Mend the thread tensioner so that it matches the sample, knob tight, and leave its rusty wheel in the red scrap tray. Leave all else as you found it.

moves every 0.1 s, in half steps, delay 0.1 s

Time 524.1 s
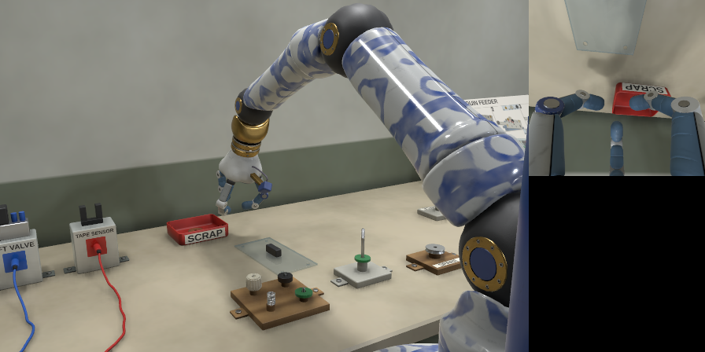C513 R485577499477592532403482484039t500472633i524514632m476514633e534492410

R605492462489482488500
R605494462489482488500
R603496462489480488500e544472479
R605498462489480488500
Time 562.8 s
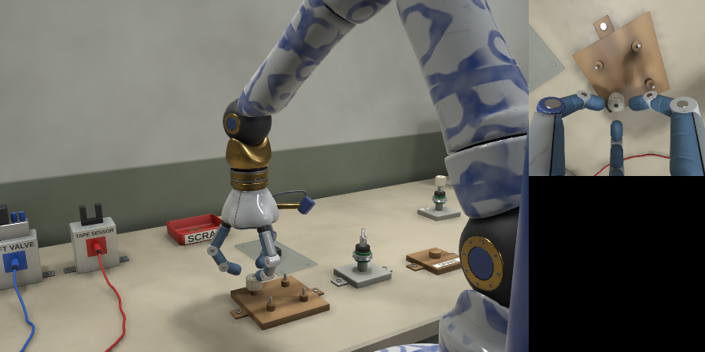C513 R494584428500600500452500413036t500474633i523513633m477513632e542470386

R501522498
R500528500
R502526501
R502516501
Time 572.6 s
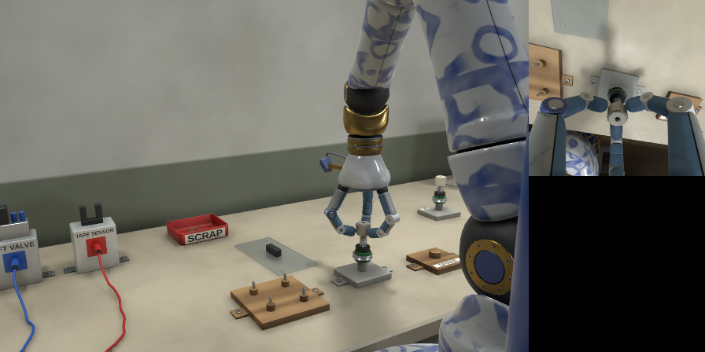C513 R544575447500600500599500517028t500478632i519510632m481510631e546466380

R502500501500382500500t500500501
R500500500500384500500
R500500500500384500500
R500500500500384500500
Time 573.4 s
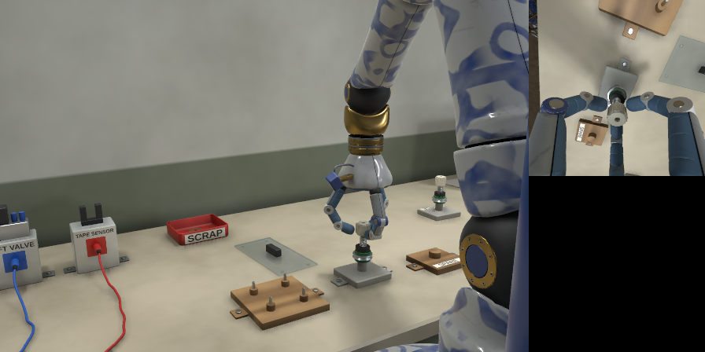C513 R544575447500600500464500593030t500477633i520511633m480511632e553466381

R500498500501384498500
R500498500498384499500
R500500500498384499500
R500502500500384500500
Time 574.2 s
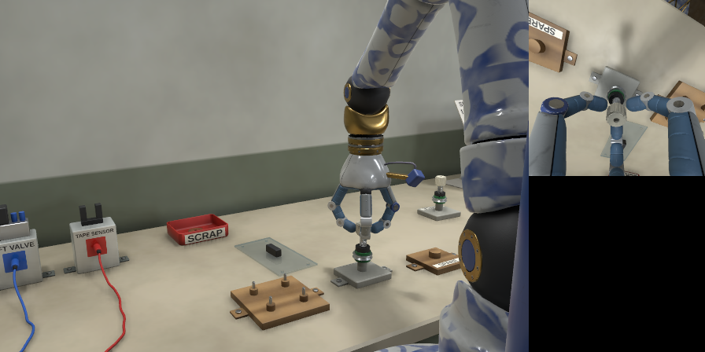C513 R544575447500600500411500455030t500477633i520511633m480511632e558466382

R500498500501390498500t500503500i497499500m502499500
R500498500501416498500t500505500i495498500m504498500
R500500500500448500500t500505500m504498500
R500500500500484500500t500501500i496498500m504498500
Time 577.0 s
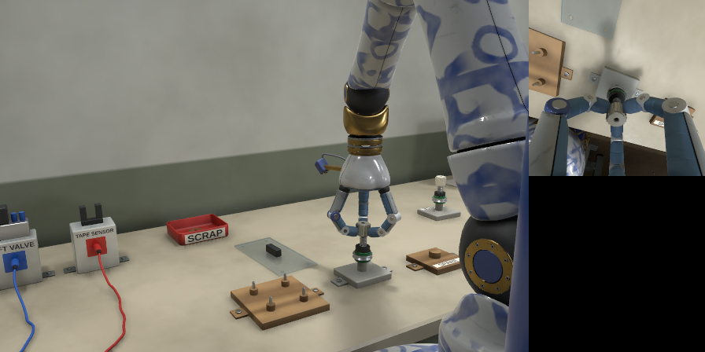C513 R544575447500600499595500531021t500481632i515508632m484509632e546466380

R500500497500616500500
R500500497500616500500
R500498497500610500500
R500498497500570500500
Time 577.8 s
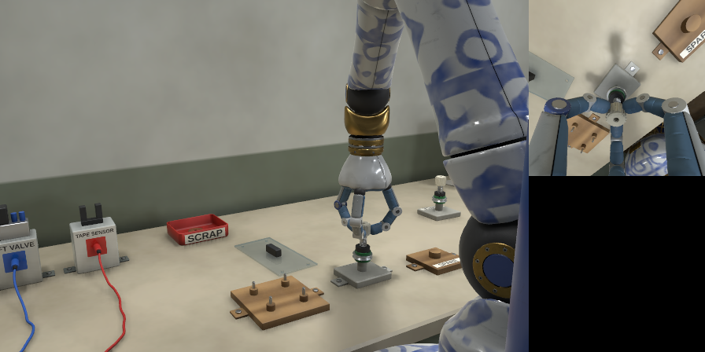C513 R544576447500600500558500419021t500481632i515508632m484509631e540467380

R498498499500494500500t500501499i498499499m502498499
R498498499500490500500t500499500i501500500m499500500
R498498499500484500500t500499500i501501500m499501500
R498500499500468500500t500498500i501501500m498501500
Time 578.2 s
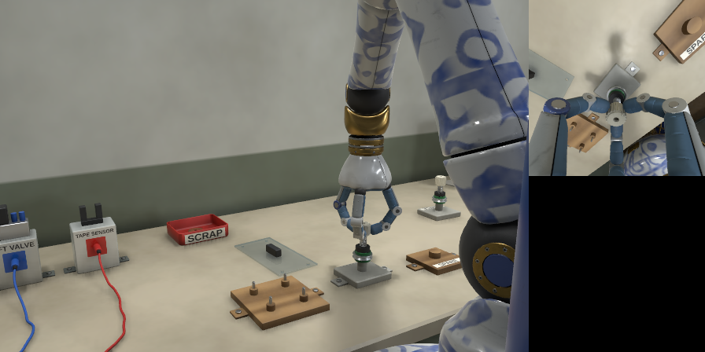C513 R544575447500600500561500421022t500480632i516509632m483509632e541467380

R500500500500448500500t500498500i502501500
R500500500501420498500i501500499
R500500500501396498500i501500499
R501500498500386500500
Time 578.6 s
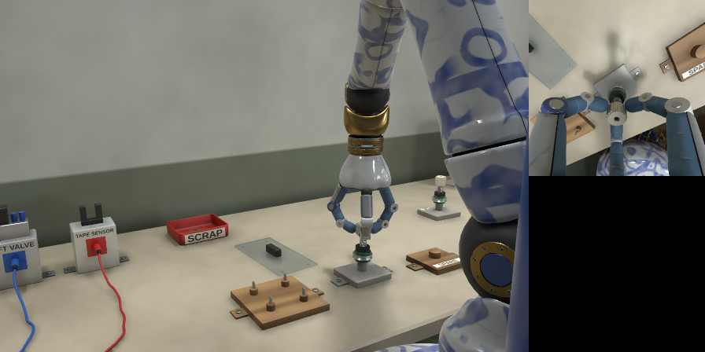C513 R544575447500600500585500447027t500478632i518510632m482510632e542467380

R502498501500384500500
R502498501500384500500
R500500500500384500500i501500500
R500500500500384500500m499501500
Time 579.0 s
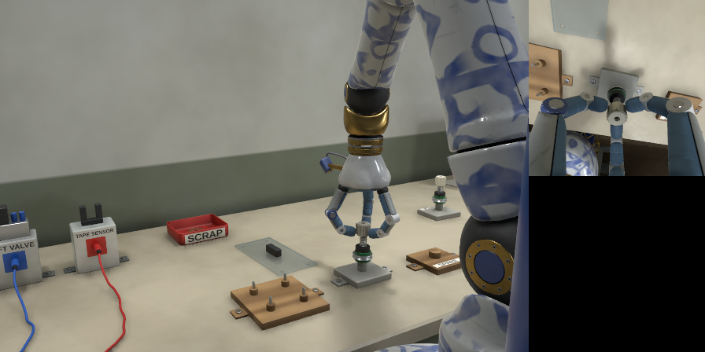C513 R544575447500600500596500527027t500478632i519510632m481510632e546466380

R500500500500382500500i501501501
R500498500500382500500t500499500
R500500500500384500500
R500500500500384500500
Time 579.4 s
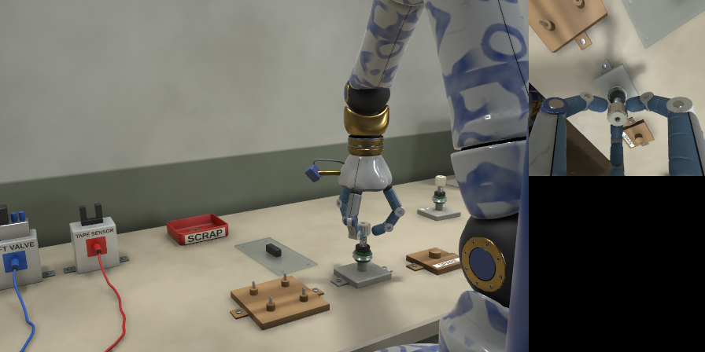C513 R544575447500600500544500590029t500478632i520511632m481511632e550466380

R500500500500384500500
R500500500500384500500
R500500500500384500500
R500500500501384498500
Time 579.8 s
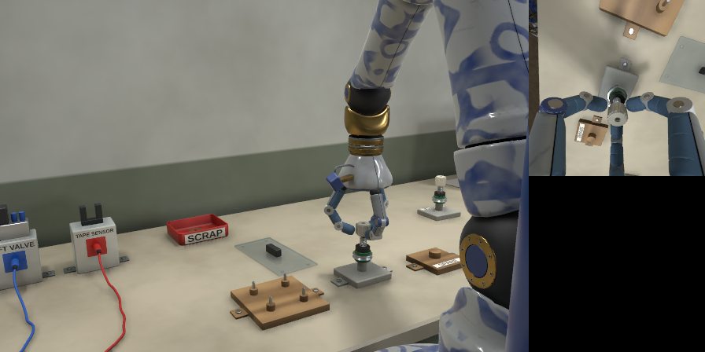C513 R544575447500600500463500593030t500477632i520511632m481511632e553466381

R500498500501384498500
R500498500498384499500
R500500500498384499500
R500500500500384500500
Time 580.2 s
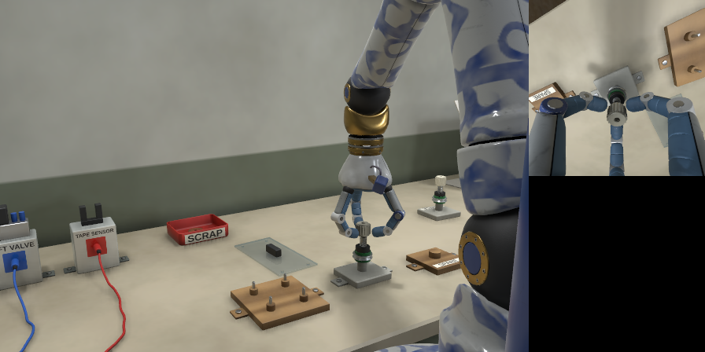C513 R544575447500600500411500545030t500477632i520511633m481511632e555466381

R500500500500384500500
R500500500500384500500
R500500500500384500500
R500500500501382498500
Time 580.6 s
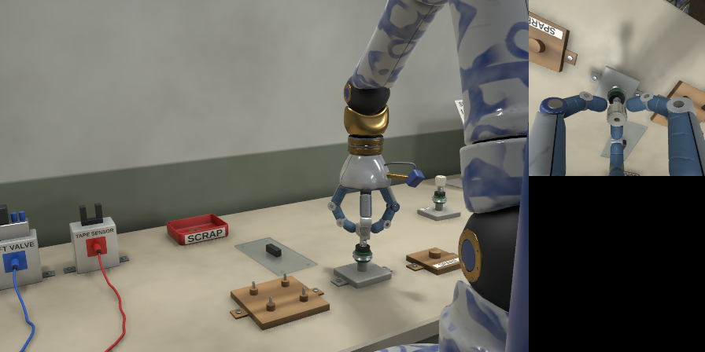C513 R544575447500600499411500455030t500477632i520511632m481511632e558466382

R500500500501388498500t500503500i498499500m502499500
R500500500500416500500t500505500i496498500m504498500
R500498500500450500500
R500498500500484500500t500504500i496498500m504498500
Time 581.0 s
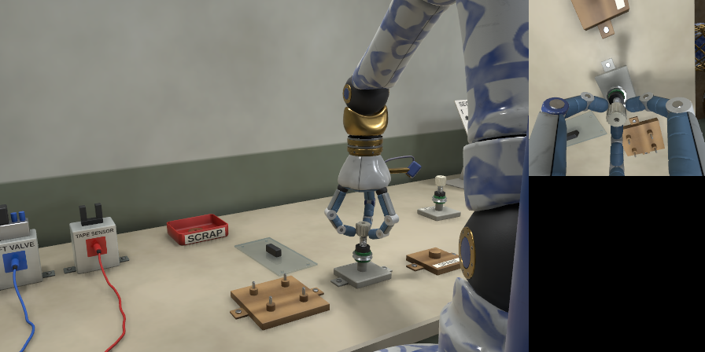C513 R544575447500600500466500406026t500479632i518510633m482510632e561466382

R501500498500512500500t500500499i498499498m502499498
R501500498500546500500t500502497i495497496m505497496
R500500500500574500500t500503497i495497496m506497495
R500500500502596501500m506496496
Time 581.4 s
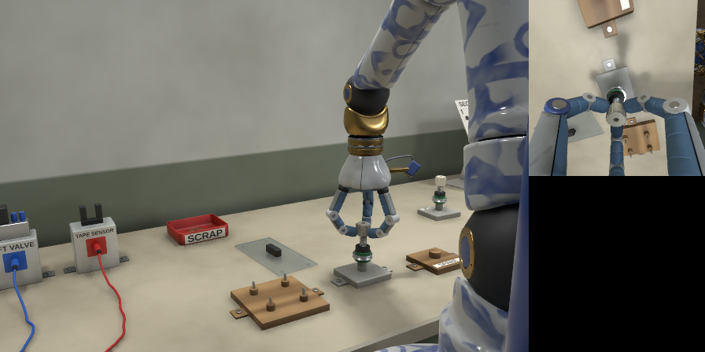C513 R544575447500600500461500408022t500480632i516509632m483510632e561466382

R500498500502610501500t500504498i495498497m506495496
R500498500500616500500t500505498i494497497m507495496
R500498500499618502500m507494495
R500498500499616502500i493497496
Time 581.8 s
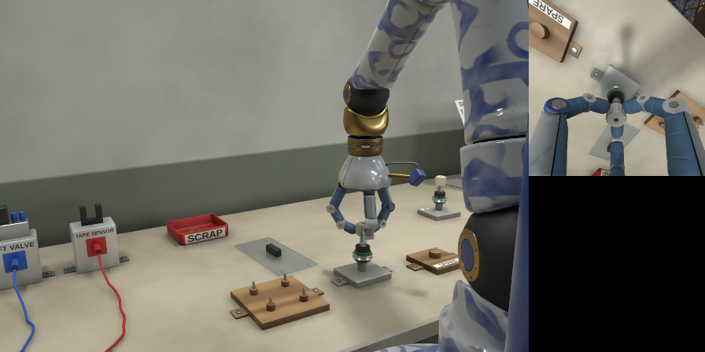C513 R544576447500600500409500459021t500481631i515509631m484510632e558466382

R500498500500616500500
R500498500500618500500
R501498498500618500500
R503498500500618500500
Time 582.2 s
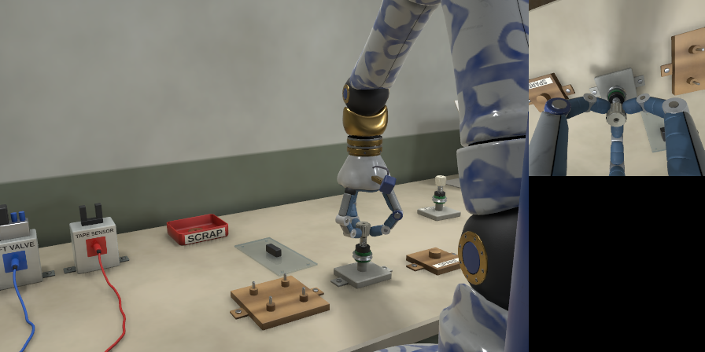C513 R544576447500600500405500531021t500482632i515509631m484510631e555466381

R501498498500616500500
R501498498502616501500
R501498498502616501500
R501498498499618502500
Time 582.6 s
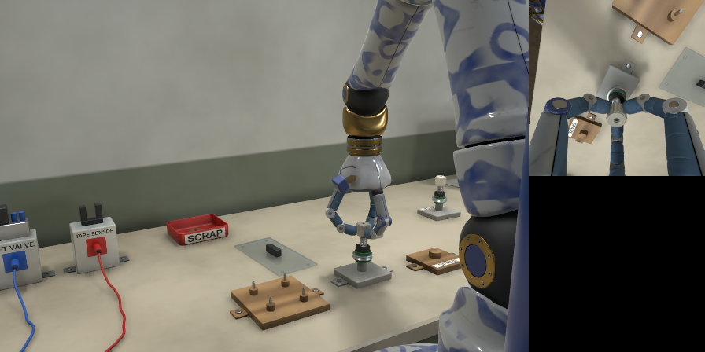C513 R544576447500600500459501591021t500482632i515509631m484510632e552466381

R501498498499618502500
R501498498500616500500
R501498498500616500500
R501498498500616500500
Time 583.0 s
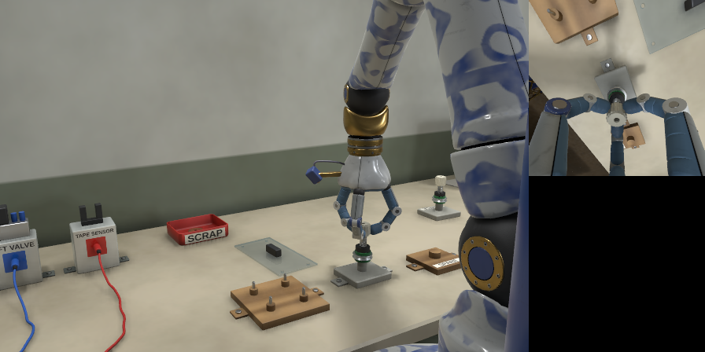C513 R544576447500600500550500587021t500482632i516509631m484510631e549466381

R501498498500618500500
R501498498500618500500
R501498498500616500500
R500498497500616500500t500505497i493498497m506493496
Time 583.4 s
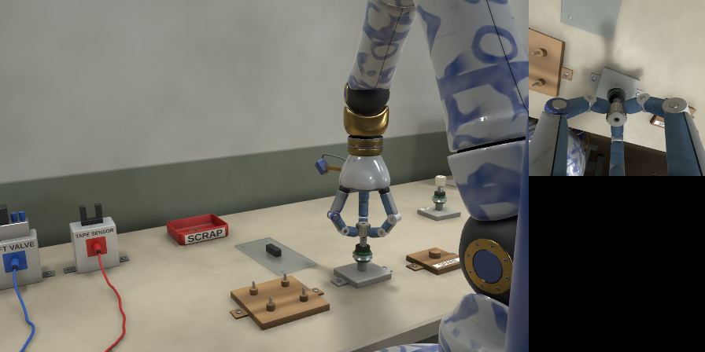C513 R544576447500600499598500520021t500481632i516508631m484510631e546466380

R500500497500618500500
R500500497500618500500
R500498497500610500500
R498498499500570500500
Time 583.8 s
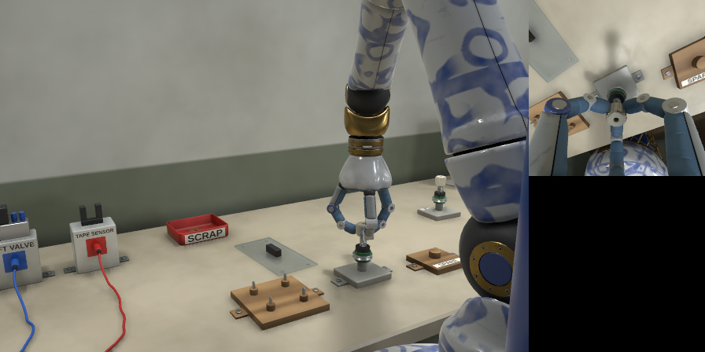C513 R544576447500600500586500450020t500481632i515509632m484509632e542467380

hold
R498500499500504500500
hold
Rt500504497i495498497m505495496
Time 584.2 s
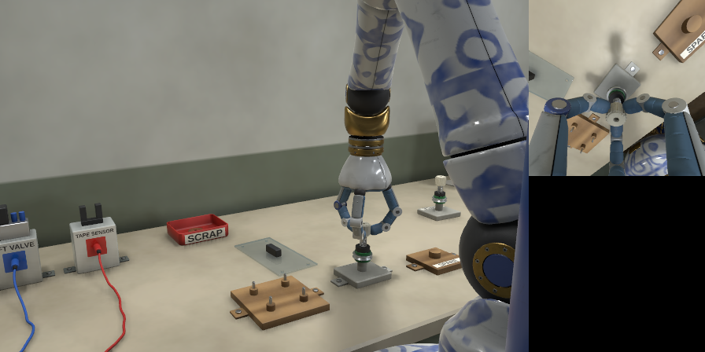C513 R544576447500600500558500419020t500481632i515509632m484509632e541467380

R498498499500498500500t500501499i498499499m502498499
R498498499500494500500t500499500i501500500m499500500
R500500500500490500500t500499500i501501500m499501500
R500500500500484500500t500498500i501501500m498501500
R500500500501468498500t500498500i502501500m498501500
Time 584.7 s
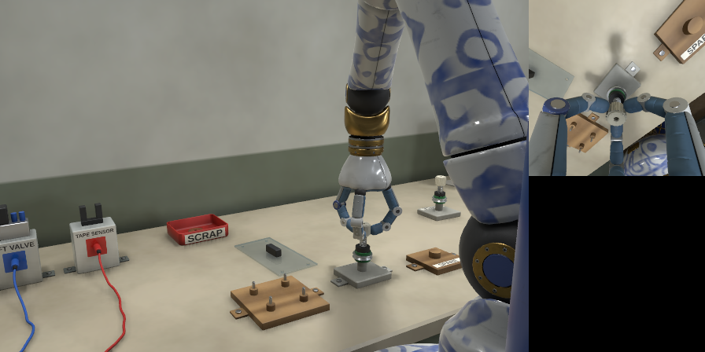C513 R544576447500600500561500421023t500480632i517509632m483509632e541467380

R500500500501448498500t500498500i502501500
R500500500500420500500t500499500
R500498500500398500500i501501500
R500498500500386500500m499501500
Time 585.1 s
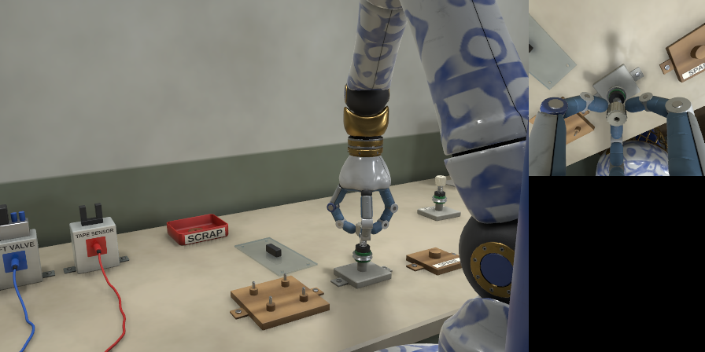C513 R544576447500600500580500440027t500478632i518510632m481510632e542467380

R500500500500384500500i501501500
R502500501500384500500
R500500500500384500500
R500498500500384500500
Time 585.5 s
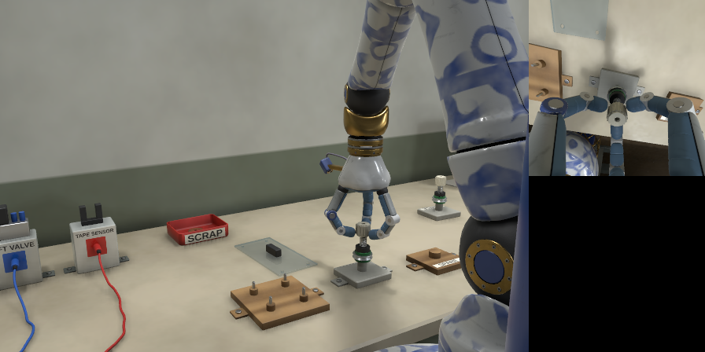C513 R544576447500600500596500527029t500477632i520511632m480511633e546466380

R500498500500384500500
R500500500500382500500
R501500498500382500500
R500500500500384500500
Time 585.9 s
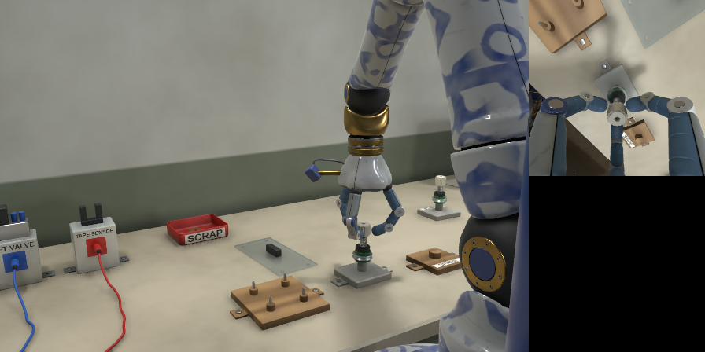C513 R544576447500600500544500590030t500477632i520512632m480511633e550466381

R500500500500384500500
R500500500500384500500
R500500500501384498500
R500500500501384498500
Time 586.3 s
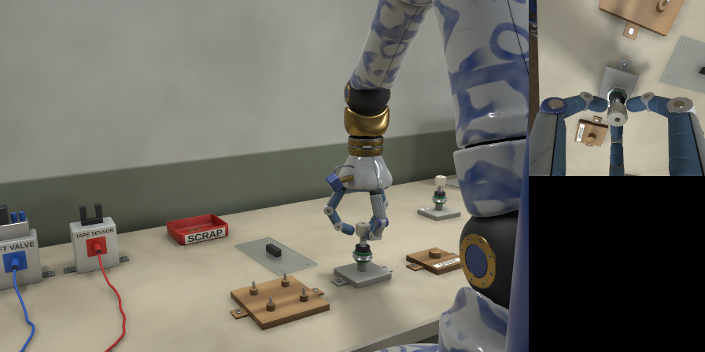C513 R544576447500600500473500596030t500477632i520512632m480511633e553466381

R500500500500384500500
R500498500498384499500
R500498500498384499500
R500500500500384500500
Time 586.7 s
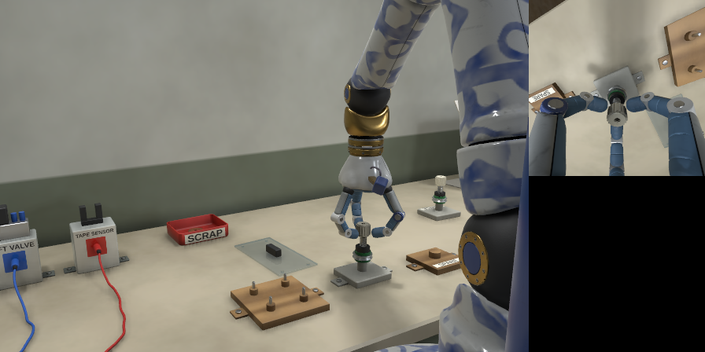C513 R544576447500600500407500536030t500477632i520512632m480511633e555466381

R500500500500382500500
R501500498500382500500
R500500500500384500500
R500500500500384500500
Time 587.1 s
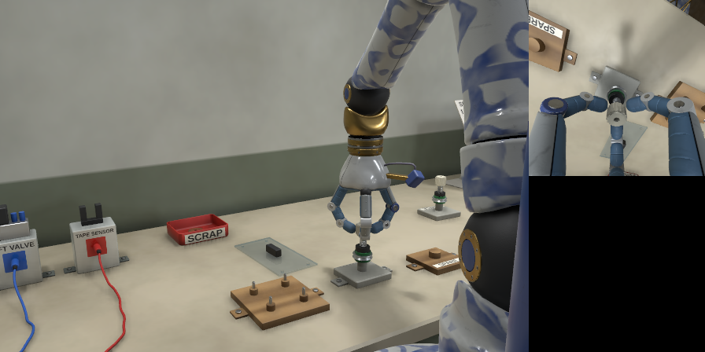C513 R544576447500600500407500464030t500477632i520512632m480511633e558466382

R500500500500390500500t500503500i498499500m502499500
R500500500501416498500t500505500i496498500m504498500
R500500500500450500500
R500498500500484500500t500499500i496498500m504498500
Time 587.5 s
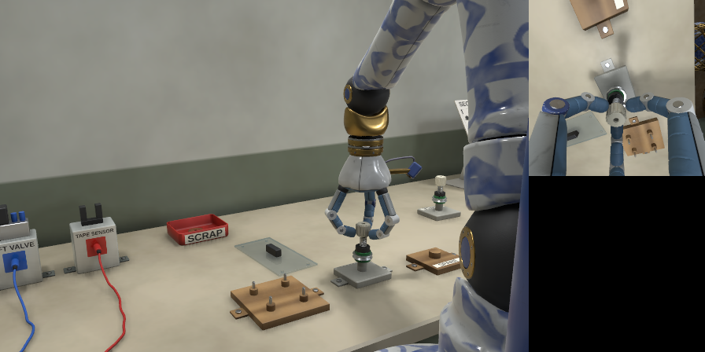C513 R544576447500600500466500406026t500480632i518511632m482511633e561466382

R500500500500512500500t500500499i499499499m502499498
R500500500502546501500t500503498i496497497m506497496
R500500500502574501500t500506497i493496495m508495494
R500498500500596500500t500506497
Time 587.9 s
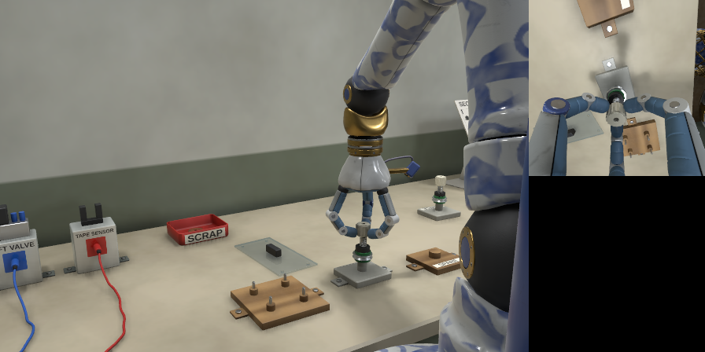C513 R544576447500600500461500408023t500480632i516509632m484510632e561466382

R500498500500610500500t500506497i492497496m508494495
R500498500500616500500
R500498500500618500500
R500498500499616502500
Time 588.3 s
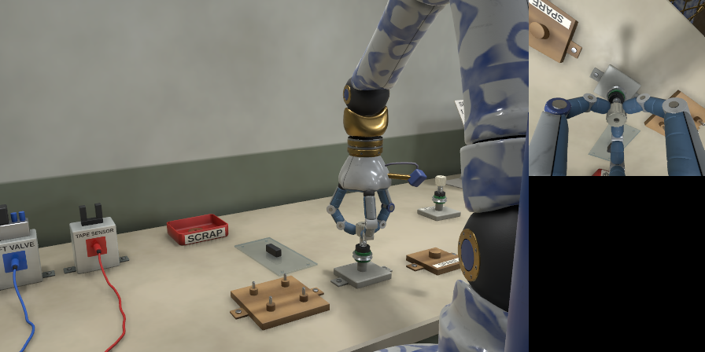C513 R544576447500600500409500459020t500482631i515509631m484510632e558466382

R501498498499616502500
R501498498500618500500
R500498500500618500500
R500498500500616500500m507493494
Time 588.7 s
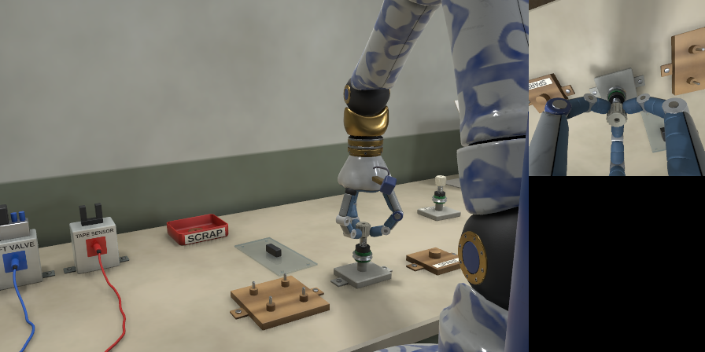C513 R544576447500600500409500541020t500482631i515509632m484510632e555466381

R501498498500616500500
R501498498500618500500
R501498498502618501500
R501498498502618501500
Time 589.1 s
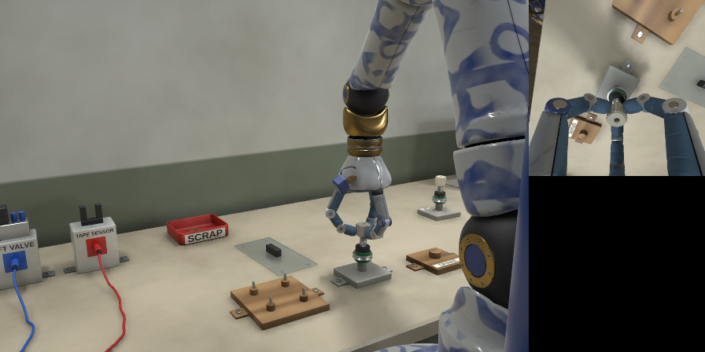C513 R544576447500600500469500595020t500482631i515509632m484510632e552466381

R501498498500616500500
R501498498499616502500
R501498498500616500500
R501498498500618500500
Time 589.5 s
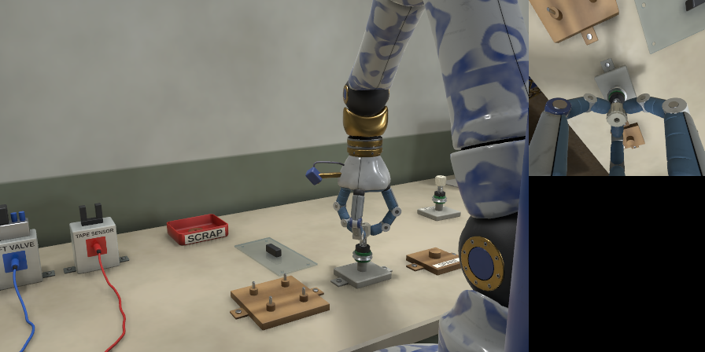C513 R544576447500600500550500587020t500482632i516509632m484510632e549466381

R501498498500618500500
R501498498500618500500
R501498498500616500500
R500498497500616500500m507493495
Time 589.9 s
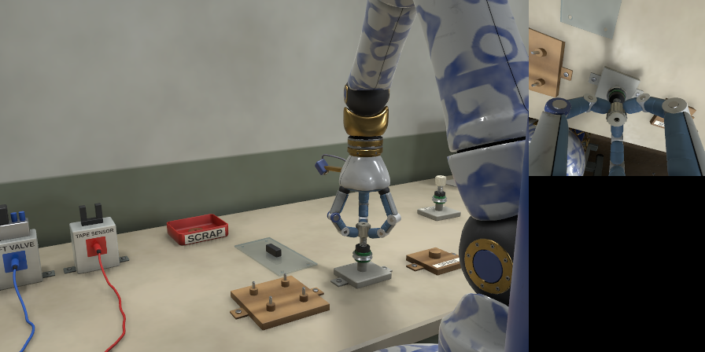C513 R544576447500600499598500521020t500482632i516509632m484509632e546466380

R500500497500616500500
R501500498500618500500
R500498497500610500500
R498498499500570500500
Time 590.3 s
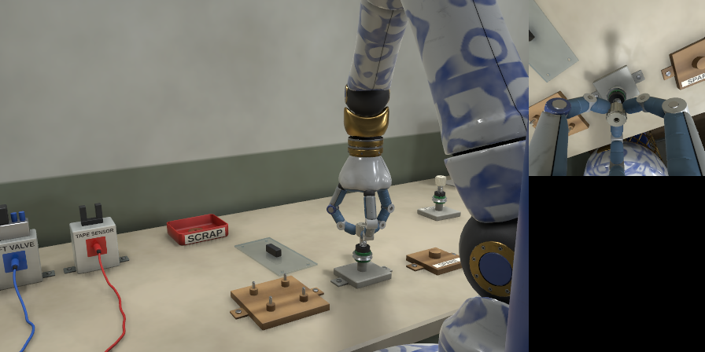C513 R544576447500600499581500441020t500481632i515509632m484509632e542467380

R500498500500528500500
hold
Rt500504498i495498497m504495497
hold
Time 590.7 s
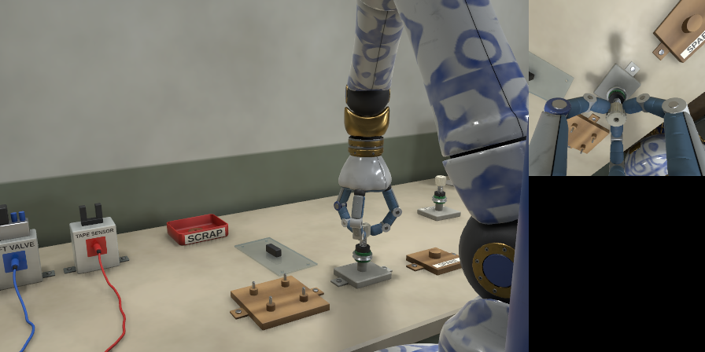C513 R544576447500600500559500419021t500481632i515509632m484509632e540467380

hold
R500498497
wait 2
R498498499500498500500t500504498i496499498m503496497
R498498499500496500500t500501499i499499499m501499499
R500498497500492500500t500499500i501500500m499500500
R500498497500484500500t500498500i501500500m499501500
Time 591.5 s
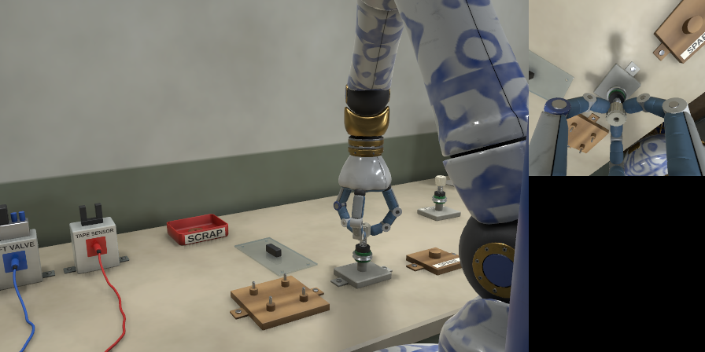C513 R544576447500600500560500420021t500481632i516509632m484509632e541467380

R498498499500468500500t500498500i501501500m498501500
R500498500501448498500t500498500i502501500m498502500
R502500501501424498500m498501500
R500500500500404500500i501501499
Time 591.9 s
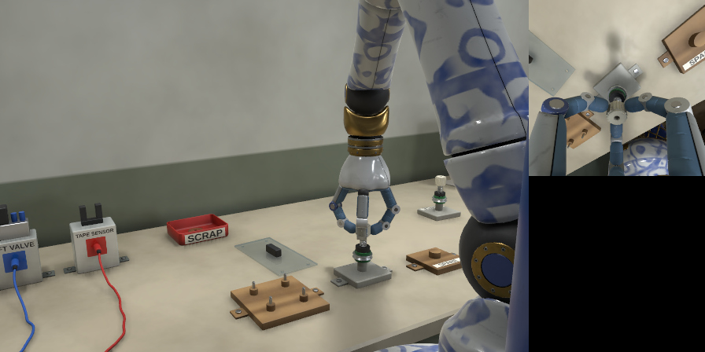C513 R544576447500600500576500435026t500478632i518510633m482510633e542467380

R500500500500394500500
R500498500500392500500i501501500m499501500
R500500500500392500500
R502500501500392500500
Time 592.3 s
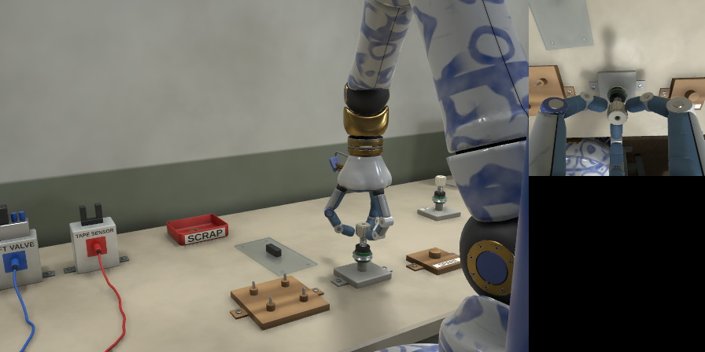C513 R544576447500600500600500492029t500477632i519511632m481510633e545466380

R502500501500392500500
R500498500500392500500
R500498500500392500500
R500500500500392500500
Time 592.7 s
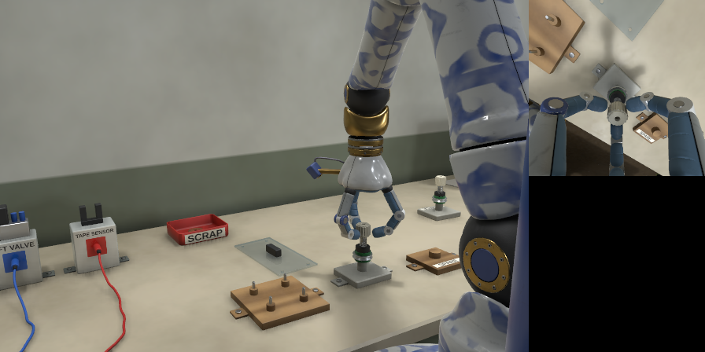C513 R544576447500600500570500571030t500477632i520511632m480511633e548466380

R500500500500392500500
R500500500500392500500
R501500498500392500500
R501500498500392500500
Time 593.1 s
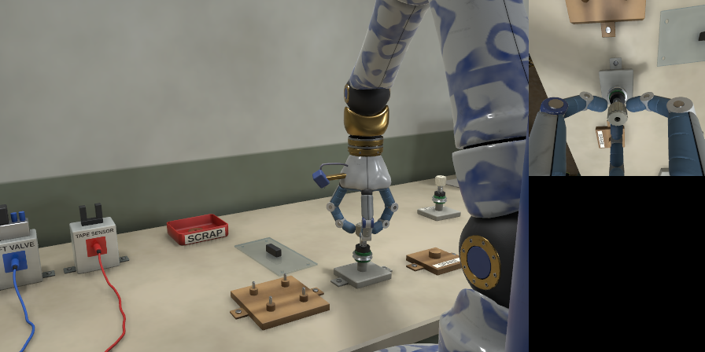C513 R544576447500600500500500600030t500477632i520511632m480511633e551466381

R500500500500392500500
R500500500501392498500
R500500500501392498500
R500498500498392499500
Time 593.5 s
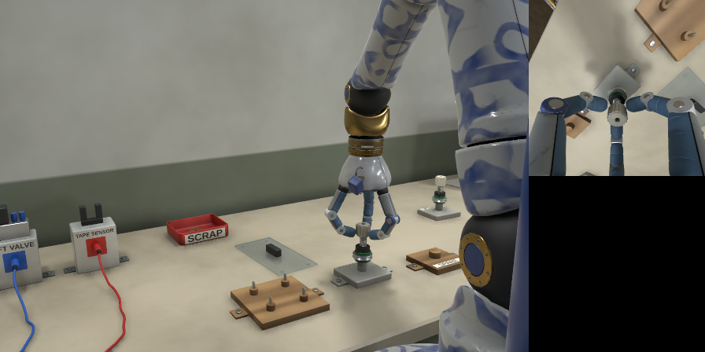C513 R544576447499600500437500578030t500477632i520511632m480511633e554466381

R500498500498392499500
R500500500500392500500
R500500500500392500500
R500500500500392500500
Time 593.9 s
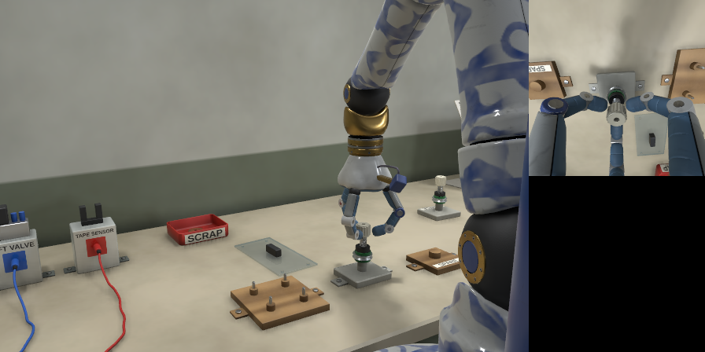C513 R544576447500600500401500511030t500477632i520511632m480511633e557466381

R500500500500392500500
R500500500500396500500t500503500i498499500m503499500
R500500500501420498500t500505500i496498500m504498500
R500500500500450500500t500505500m504498500
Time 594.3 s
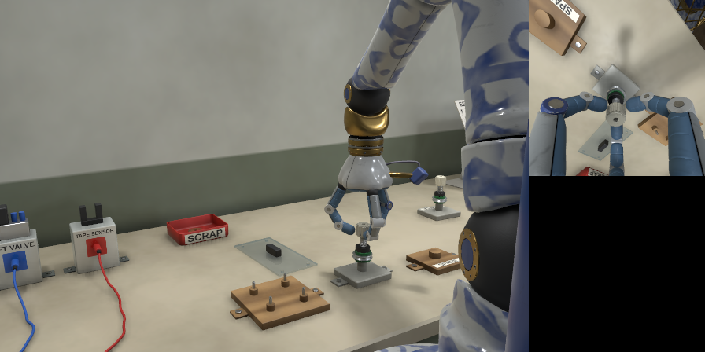C513 R544576447500600499427499432029t500478632i519511632m480511633e559466382

R500498500500478500500t500499500i496498500m504497500
Ri496498501m500500499
Rt500502498i497498498m505498497
R500500500500500500500t500509495i490494492m512493491
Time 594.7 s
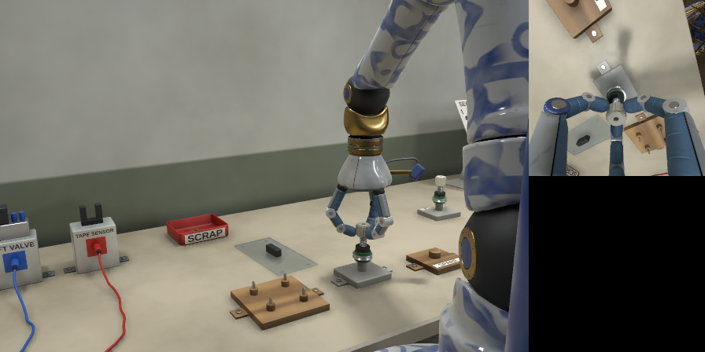C513 R544576447500600500444500417024t500479633i516509633m483510633e560466382

R500500500500504500500t500511494i488493490m514492490
R500500500500526500500t500511494i487493490m515492490
R500498500500554500500m514492490
R500498500500580500500
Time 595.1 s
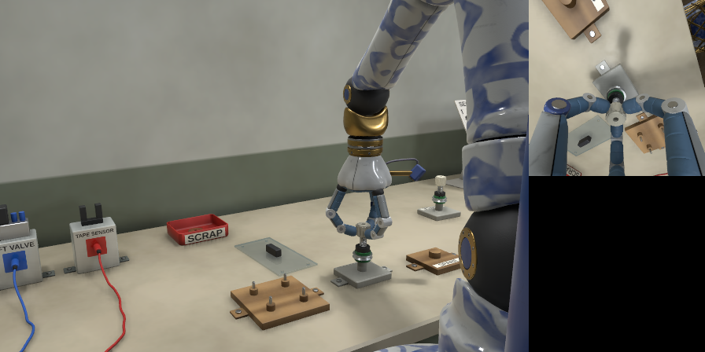C513 R544576447500600500438500421020t500481632i515508632m484509632e560466382

R500498500500596500500i486492490m515491489
R501498498500604500500t500512492i484491488m517490487
R501498498500604500500t500513491i482490486m519489485
R501498498500604500500t500514491i482489485m520488484
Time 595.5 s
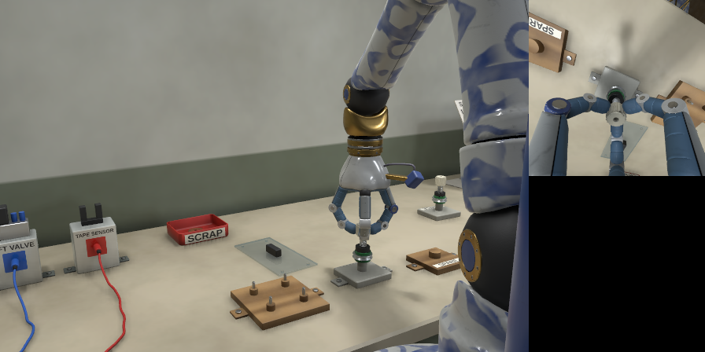C513 R544576447500600500404500474020t500481632i515509632m484509632e557466382

R501498498500604500500m520489484
R503498500500604500500
R503498500500604500500
R501498498500604500500
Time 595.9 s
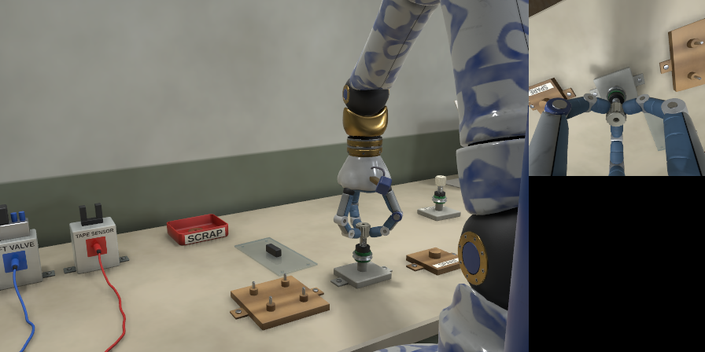C513 R543576447500600500411500546020t500482632i514509632m484509632e555466381

R501498498500604500500
R501498498502604501500
R501498498502604501500
R504498498499604502500
